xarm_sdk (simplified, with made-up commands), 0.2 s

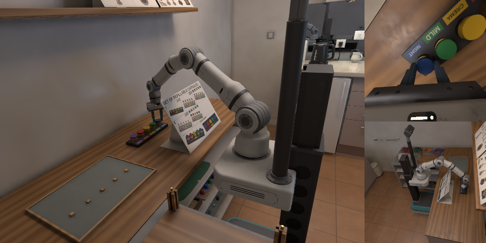R 691 -185 55, 1 0 -100, 63 77 1, 40. Base. Camera -135 900 625, 47 -79 -40, -87 -48 -8
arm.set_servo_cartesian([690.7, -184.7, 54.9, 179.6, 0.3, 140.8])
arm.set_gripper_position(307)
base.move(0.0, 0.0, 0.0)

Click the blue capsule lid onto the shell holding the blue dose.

arm.set_servo_cartesian([690.5, -184.4, 38.7, 179.8, -0.2, 140.9])
arm.set_gripper_position(230)
